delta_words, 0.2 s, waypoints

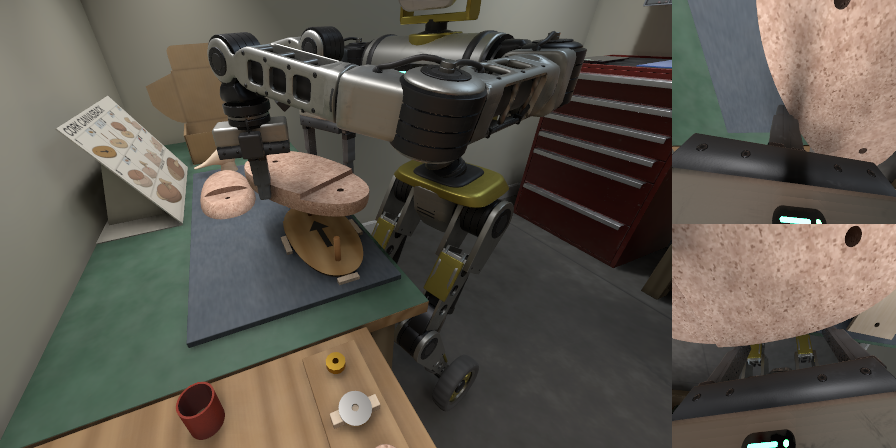R -27 235 610, -1 100 -1, -70 0 72, 100. L -140 236 490, 0 100 1, 99 -1 14, 0. Base. Camera 1197, -3 54 84, 100 6 0

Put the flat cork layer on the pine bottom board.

R right 12 up 1 near 11 cw 10 tipleft 1 close 1 L right 6 away 19 tipaway 1 cw 10 tipright 1 B500500500
